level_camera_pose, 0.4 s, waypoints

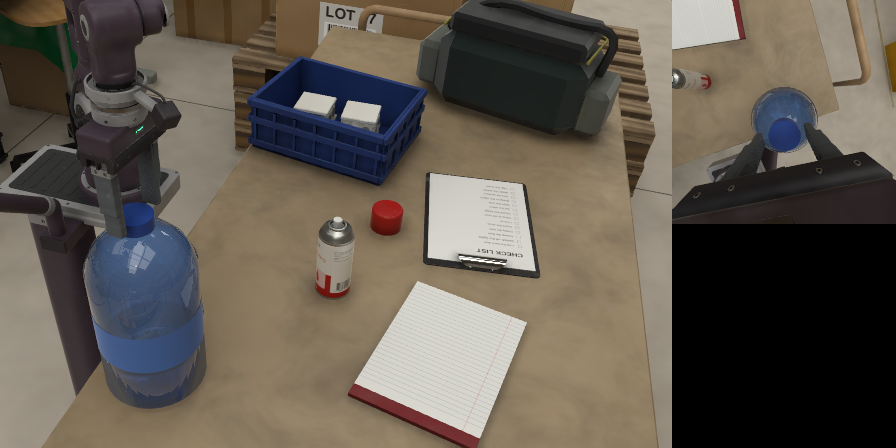R -229 578 733, 0 100 0, -37 0 -93, 68. Camera 905, 4 62 78, 100 -6 0
R443644433500600500463500407068

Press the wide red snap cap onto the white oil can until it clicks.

R458637448508600500501500400075
